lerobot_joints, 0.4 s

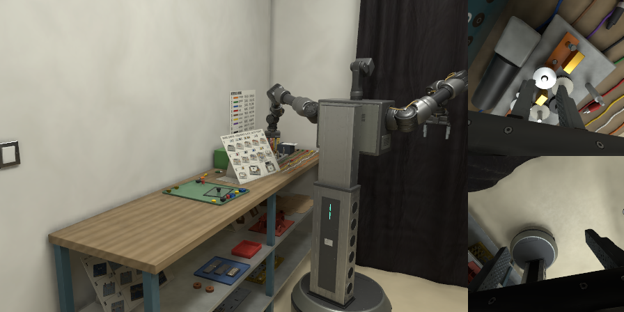R joints 123 28 -123 90 -74 29 148, 569 -274 255, 0 0 -100, 0 -100 0, 110. L joints -34 113 -15 74 -44 31 -47, 340 760 92, 0 -1 -100, 66 -75 1, 31. Torso joints 761. Base. Camera -1924 -909 612, 73 66 -20, 67 -74 0
{"right_j1.pos": 123.5, "right_j2.pos": 27.7, "right_j3.pos": -123.2, "right_j4.pos": 90.3, "right_j5.pos": -73.7, "right_j6.pos": 29.2, "right_j7.pos": 148.2, "right_grip.pos": 100, "left_j1.pos": -34.0, "left_j2.pos": 112.8, "left_j3.pos": -14.8, "left_j4.pos": 73.9, "left_j5.pos": -43.8, "left_j6.pos": 31.1, "left_j7.pos": -47.4, "left_grip.pos": 29, "t1.pos": 761.1, "forward.pos": 0.0, "left.pos": 0.0, "turn_left.pos": 0.0}

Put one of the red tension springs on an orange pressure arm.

{"right_j1.pos": 123.5, "right_j2.pos": 27.6, "right_j3.pos": -123.2, "right_j4.pos": 90.3, "right_j5.pos": -73.7, "right_j6.pos": 29.2, "right_j7.pos": 148.2, "right_grip.pos": 100, "left_j1.pos": -8.2, "left_j2.pos": 120.7, "left_j3.pos": -27.5, "left_j4.pos": 99.2, "left_j5.pos": -49.2, "left_j6.pos": 24.6, "left_j7.pos": -51.9, "left_grip.pos": 29, "t1.pos": 761.0, "forward.pos": 0.1, "left.pos": 0.0, "turn_left.pos": 0.0}
